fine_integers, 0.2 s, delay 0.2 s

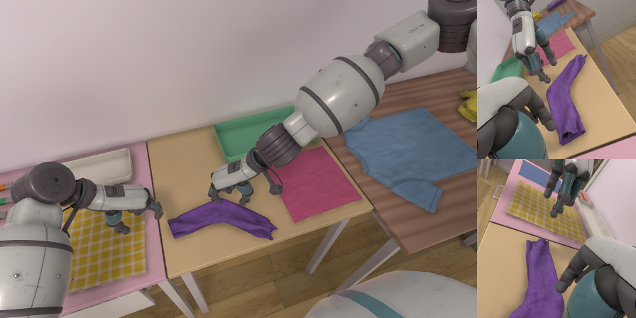R 545 196 80, 0 1 -100, 41 91 1, 33, tips 21 21 153, 21 95 155, 9 54 92. L 542 444 109, 0 -1 -100, -15 99 -1, 42, tips 21 -15 153, 22 -101 155, 9 -54 93. Base. Camera 156 299 751, 60 -20 -77, -33 -95 -1
54472,19650,7952,-6569,-30674,-113,3339,2085,2094,15298,2135,9547,15486,885,5400,9245,54157,44372,10871,2437,-31303,187,4237,2149,-1472,15333,2154,-10083,15463,854,-5416,9278,0,0,0

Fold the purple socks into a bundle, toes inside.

54507,19684,4279,-6714,-30669,19,3359,2095,2067,15299,2135,9551,15484,881,5405,9235,54153,44373,10861,2446,-31300,186,4250,2147,-1504,15331,2194,-10118,15464,852,-5424,9280,6,10,-1
